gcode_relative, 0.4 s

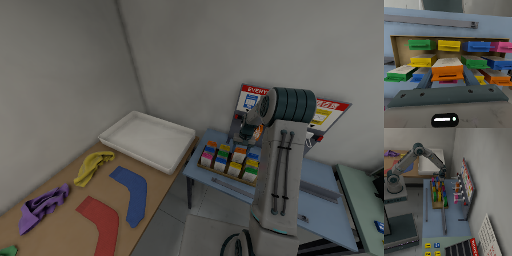R 549 -16 161, -14 1 -99, 8 100 0, 65. Base. Camera 5 167 817, 72 14 -68, 20 -98 0

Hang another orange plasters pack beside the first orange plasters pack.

G91 G1 X3.7 Y-8.3 Z59.1 A0.5 B0.1 C26.2 S61.1
